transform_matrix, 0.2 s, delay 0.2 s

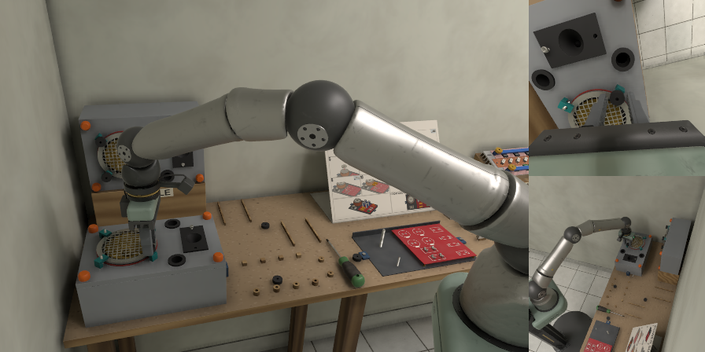R 721 20 157, 0 0 -100, -42 91 0, 32. Base. Camera 295 597 670, 26 -85 -45, -95 -31 4
matrix: -0.910 -0.416 0.004 0.721 -0.416 0.910 0.001 0.020 -0.004 -0.001 -1.000 0.157; gripper: 0.032
base: 0.000 0.000 0.000

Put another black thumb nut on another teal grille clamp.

matrix: -0.854 -0.520 0.002 0.709 -0.520 0.854 -0.005 0.013 0.002 -0.005 -1.000 0.179
